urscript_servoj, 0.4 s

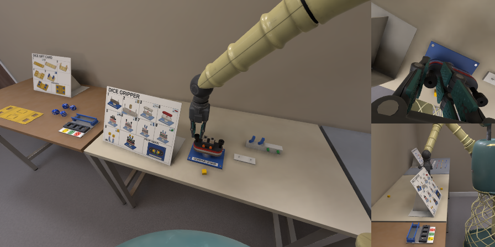R joints 143 8 33 114 -37 -43 58, 632 -5 131, -1 1 -100, -9 -100 -1, 24. Torso joints 596. Base. Camera 135 7 604, 76 7 -65, 9 -100 0
servoj([2.4993, 0.1424, 0.5787, 1.9905, -0.6429, -0.7561, 1.0093])
rq_move(201)
set_torso([0.596])
set_base([0.000, 0.000, 0.0000])

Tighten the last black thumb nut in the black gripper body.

servoj([2.5450, 0.0779, 0.5166, 1.9969, -0.5369, -0.7202, 1.2584])
rq_move(211)
set_base([0.000, 0.000, -0.0001])
